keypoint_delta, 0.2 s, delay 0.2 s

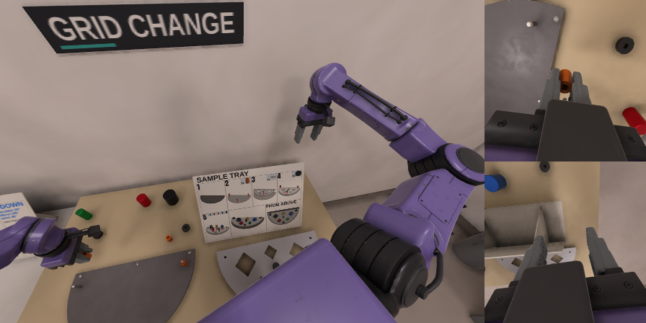R 241 404 477, 0 100 0, 97 0 25, 58. L -530 620 125, -11 99 -2, -27 -1 96, 18. Base. Camera 734, 0 75 66, 100 0 0

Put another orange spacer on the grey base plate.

R500500500500500500500500500 L467511427505500481495499515 B500500500
